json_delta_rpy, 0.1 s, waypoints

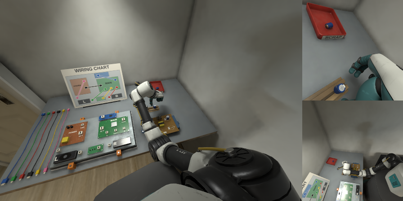R 530 -286 84, 1 1 -100, 36 -93 0, 54, tips 15 12 124, 24 82 125, 6 81 125, -10 40 66, -21 39 59. Base. Head -25 45. Camera 74 -37 636, 63 -30 -72, -42 -91 1

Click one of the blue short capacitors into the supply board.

{"arm": {"position": {"x": 0.3, "y": -0.1, "z": 0.0}, "rotation": {"roll": -0.2, "pitch": 0.1, "yaw": 0.3}, "grip": 0.55, "thumb": {"thumb_x": 0.0, "thumb_y": 2.0, "thumb_z": 0.0}, "index": {"index_x": 0.0, "index_y": -2.0, "index_z": 0.0}, "middle": {"middle_x": 0.0, "middle_y": -2.0, "middle_z": 0.0}, "ring": {"ring_x": -0.1, "ring_y": -0.1, "ring_z": -0.5}, "little": {"little_x": 0.3, "little_y": 0.0, "little_z": 0.0}}, "base": {"forward": -0.1, "left": 0.4, "turn_left": 0.0}, "head": {"pan": -0.1, "tilt": 0.0}}
